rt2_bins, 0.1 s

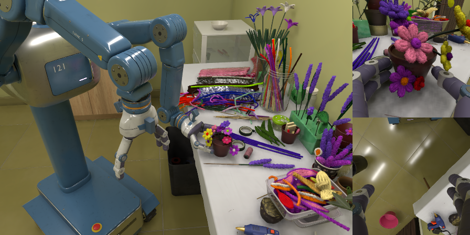R 615 -86 189, -3 2 -100, 4 100 2, 120, tips 0 -70 146, 12 68 147, -12 68 147. L 631 243 28, 99 -1 -17, -1 -100 0, 65, tips 0 42 146, 12 -41 147, -12 -41 147. Camera 976 -381 609, -54 63 -55, 76 64 -1

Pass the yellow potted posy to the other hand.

0 125 130 126 134 135 121 46 128 130 128 128 125 128 128 125 128 128 128 128 128 128 128 165 128 124 128 128 132 128 128 132 128
